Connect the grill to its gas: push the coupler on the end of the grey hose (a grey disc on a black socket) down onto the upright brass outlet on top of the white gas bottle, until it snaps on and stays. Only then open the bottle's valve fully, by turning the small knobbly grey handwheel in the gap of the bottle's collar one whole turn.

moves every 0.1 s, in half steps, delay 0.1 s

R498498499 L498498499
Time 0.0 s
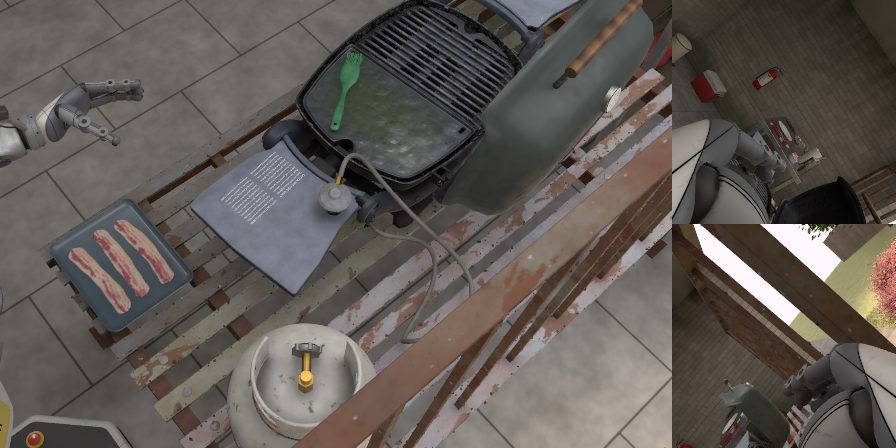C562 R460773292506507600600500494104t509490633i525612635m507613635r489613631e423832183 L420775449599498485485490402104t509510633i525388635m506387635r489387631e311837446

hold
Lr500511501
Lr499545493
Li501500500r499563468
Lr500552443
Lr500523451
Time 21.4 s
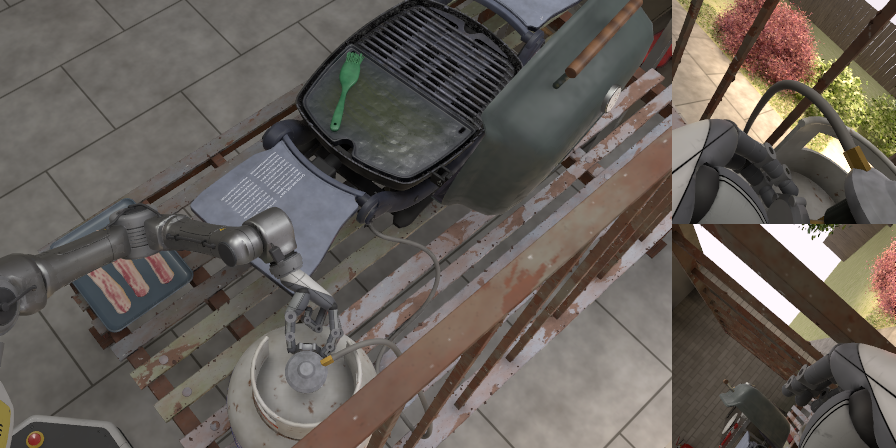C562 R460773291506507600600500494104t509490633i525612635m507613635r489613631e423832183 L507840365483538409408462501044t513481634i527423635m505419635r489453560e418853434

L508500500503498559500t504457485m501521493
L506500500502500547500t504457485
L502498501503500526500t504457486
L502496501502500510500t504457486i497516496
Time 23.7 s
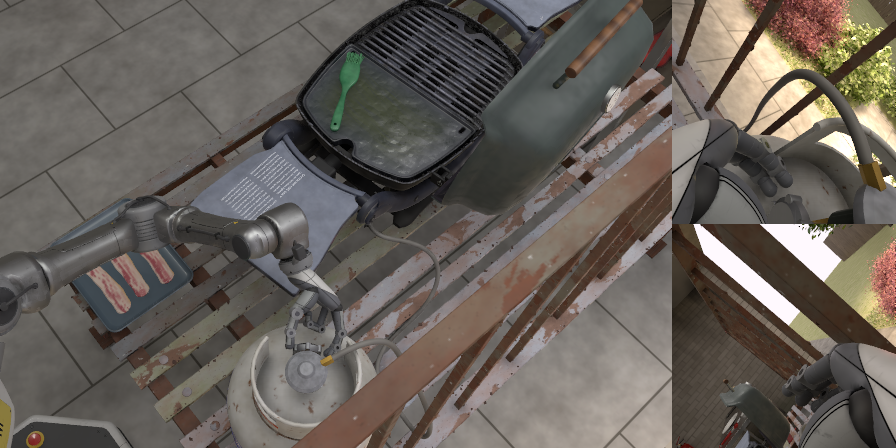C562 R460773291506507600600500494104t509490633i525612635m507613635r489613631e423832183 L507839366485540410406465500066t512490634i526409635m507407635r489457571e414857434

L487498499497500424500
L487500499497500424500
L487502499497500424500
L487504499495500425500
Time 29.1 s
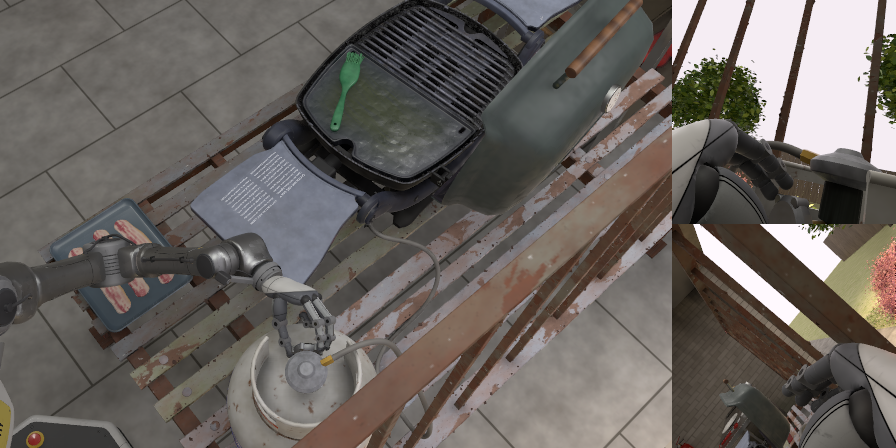C562 R460773291506507600600500494104t509490633i525612635m507613635r489613631e423832183 L505840366528532410425567500057t512486634i525413636m506413636r489456571e395881422

L498500499499500494500t501495500i500511500m500511500
L500496500500500515500t500497499i500501499m500501499
L504496499500502533500t501479497i499506499m500508497r500500498e515476525
L506496499501502551500t503462490i498513497m500516494r500500497
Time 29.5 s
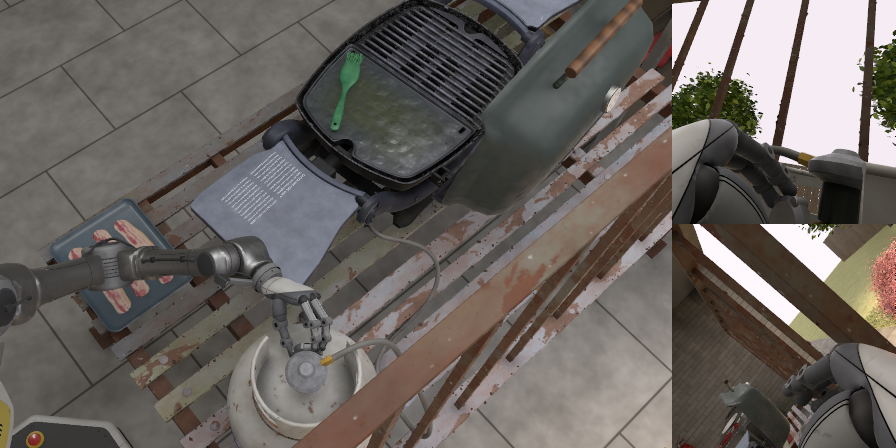C562 R460773291506507600600500494104t509490633i525612635m507613635r489613631e423832183 L505840366525534409420561501048t513483634i526420635m507419635r489456571e395879424

L506494499500500564500t504455485i498520495m499520493r500500497
L508494500501498570500t504457485r500500497
L510494499501498570500t505454483i497522494m500525491r500500497
L510496499503500569500t505454484i497520495r500500497
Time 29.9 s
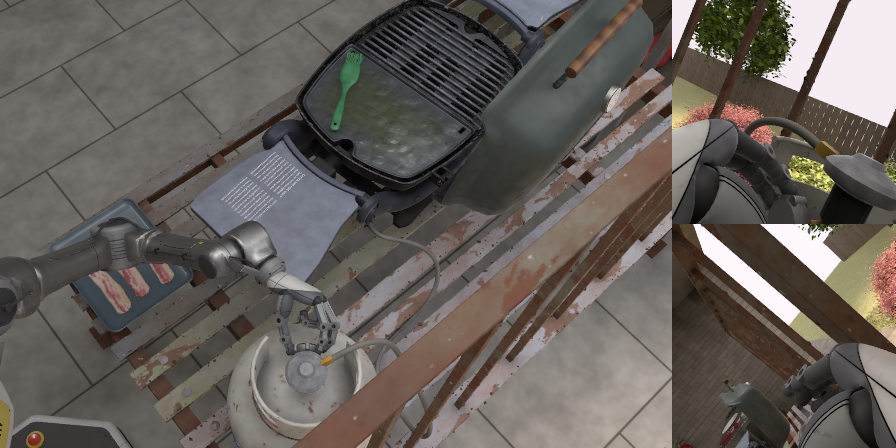C562 R460773291506507600600500494104t509490633i525612635m507613635r489613631e423832183 L505839366507541409401517500043t513481634i526423634m506419635r489456566e402867433

L510498499503500569500t505454484r500499497
L510498499504498571500t505453483r500499497
L508498498502498572500t505454484i497518495m499523492r500499497e563434505
L508500498501500570500t504456485i497517495m499522492
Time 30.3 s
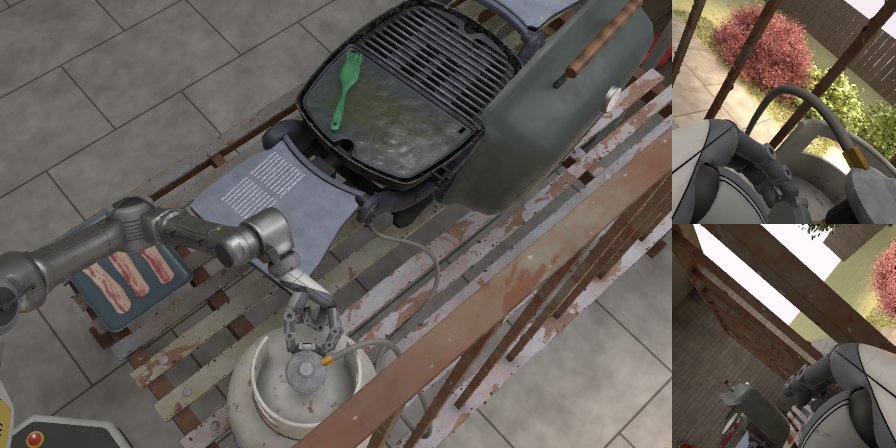C562 R460773292506507600600500494104t509490633i525612635m507613635r489613631e423832183 L507840366486539409406467500043t513482634i526424635m507420635r489455562e414853437

L508500498503500567500t504458486i497516496r500499498
L506500499503500559500t504459487i497515496m499521493
L504498499504500547500t504460487r500499499
L502498500503500526500t504460487m500520493
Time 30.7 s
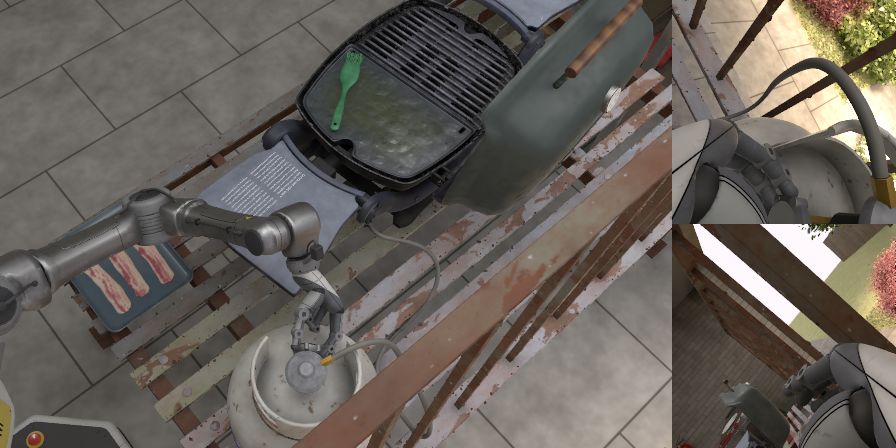C562 R460773291506507600600500494104t509490633i525612635m507613635r489613631e423832183 L508840366471530409428431500044t513482634i526424635m506420635r489454560e424843435

Lt504460488
Lt504460488
Lt504460488
Lt502470492i498511497m500516495
Lt501489499i499504500m500506499
Lt500501500i500499500m500499500
L500496498
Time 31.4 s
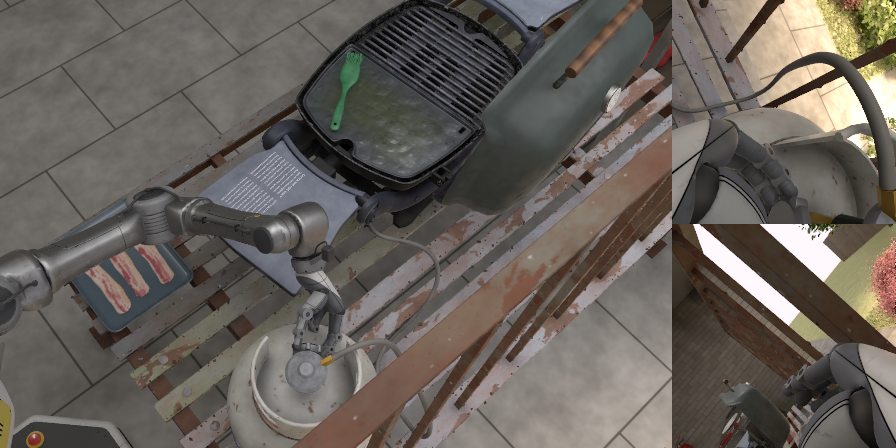C562 R460773291506507600600500494104t509490633i525612635m507613635r489613631e423832183 L508840366470529409430428500046t513483634i526423635m506419636r489454560e425842435

Li500499500
L498496499t500500499i500499500m500499500
Lt500502500i500497500m500497500
Lt499505500i500493500m500494500r500501503
Lt499504500i500492500m501492499r500502506
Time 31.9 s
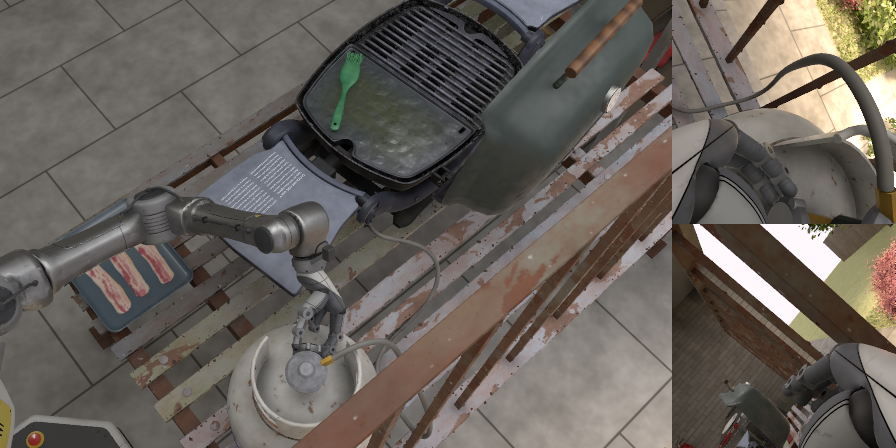C562 R460773291506507600600500494104t509490633i525612635m507613635r489613631e423832183 L508840366470529409430428500054t513486634i526419635m506414636r489454561e425842435

Lt500501500m501496499r500503507
L498498499500500498500i500497500r500501506
L496496499499500482500t500502500i500495500m500497500r500500505
L493496498499500463500m500498500r500500503
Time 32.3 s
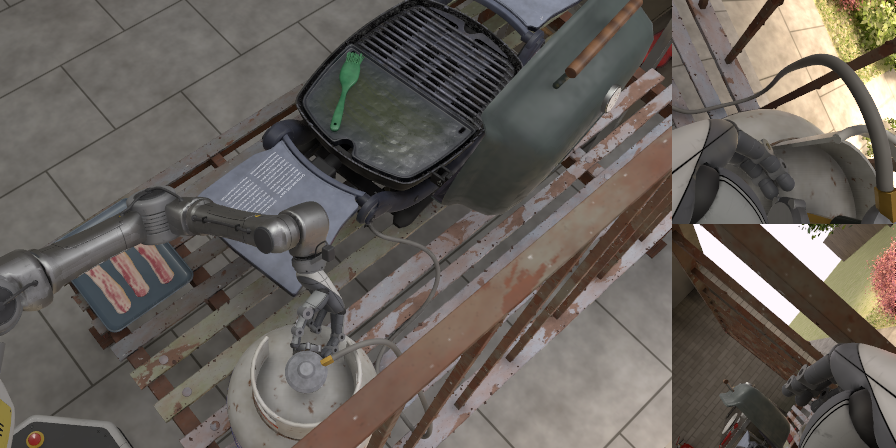C562 R460773291506507600600500494104t509490633i525612635m507613635r489613631e423832183 L508840366471531409427432500061t512488634i526412635m507409635r489456569e424843435

L489494499500500444500
L487492499499500432500r500500501
L487494499498500426500
L487496499498500426500
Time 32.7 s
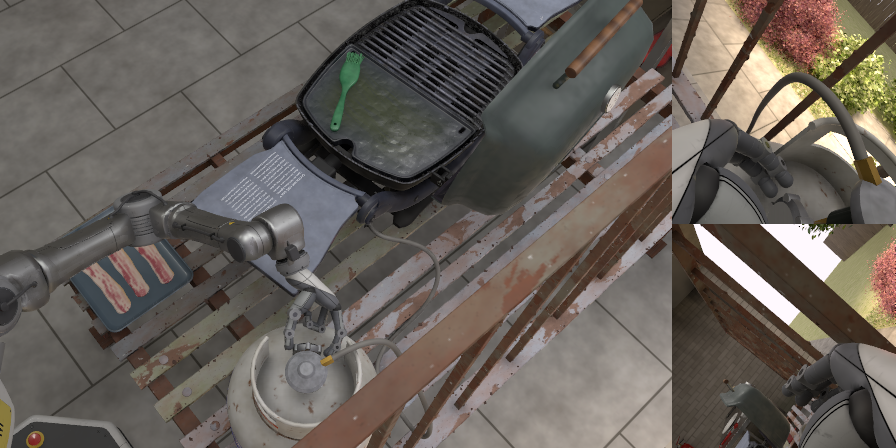C562 R460773291506507600600500494104t509490633i525612635m507613635r489613631e423832183 L507839366487541410404471500065t512490634i526409635m507408635r489456571e413853437

L487498499498500426500
L487500499498500426500e446582466
L487502499497500424500
L489502499495500425500
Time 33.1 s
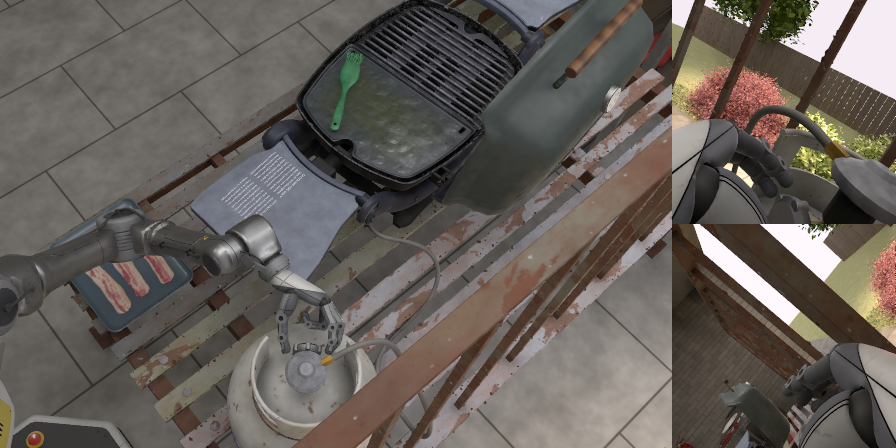C562 R460773291506507600600500494104t509490633i525612635m507613635r489613631e423832183 L506839366510542410403525501065t512490634i526409635m507408635r489456571e401869432

L489504499496500427500
L489506499496500429500t500498500i499502500m500502500
L492506500498500436500t501494500i499506500m500505500
L494502500498500451500t501491500i500509500m500508500
